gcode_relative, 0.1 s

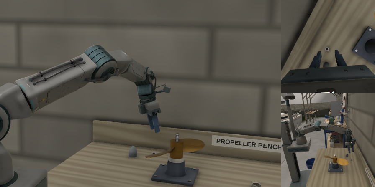R 695 -378 942, 11 -24 -97, -89 -46 1, 42. Camera -788 -529 1337, 98 14 -17, 15 -99 3

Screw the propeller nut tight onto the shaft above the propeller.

G91 G1 X0.7 Y0.3 Z-16.4
